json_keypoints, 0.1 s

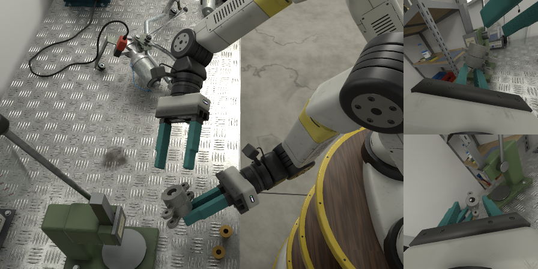R 637 33 207, 8 93 -36, 86 -25 -46, 64. L 606 111 127, 85 50 -15, 36 -78 -52, 18. Camera 544 435 848, 5 -60 -80, -100 -7 -2
{"right": {"points": [627.2, -78.4, 250.1, 601.0, 43.7, 226.4, 672.8, 22.8, 188.2]}, "left": {"points": [503.7, 50.9, 145.1, 613.1, 95.9, 117.7, 599.3, 125.4, 137.3]}}

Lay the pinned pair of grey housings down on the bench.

{"right": {"points": [632.2, -120.8, 265.4, 594.8, 4.6, 247.7, 688.9, -22.7, 197.5]}, "left": {"points": [502.9, 36.5, 140.5, 607.5, 90.3, 114.8, 600.9, 105.2, 127.1]}}
